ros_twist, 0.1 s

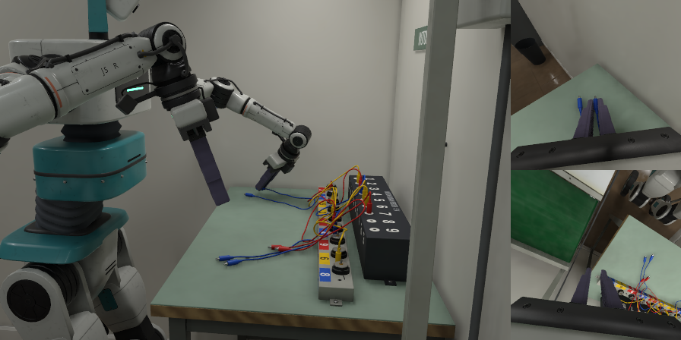R 397 -287 1029, 32 12 -94, -34 94 0, 22. L 375 577 815, -53 38 -76, 53 84 5, 11. Base. Camera 551 -1053 1251, -12 97 -22, 99 12 1

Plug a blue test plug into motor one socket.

right_twist: {linear: {x: 0.000, y: 0.000, z: 0.000}, angular: {x: 0.00, y: 0.00, z: 0.00}}
right_gripper: {position: 0.022}
left_twist: {linear: {x: 0.130, y: -0.079, z: 0.101}, angular: {x: -0.06, y: -1.01, z: 0.14}}
left_gripper: {position: 0.000}
cmd_vel: {linear: {x: 0.000, y: 0.000}, angular: {z: 0.00}}
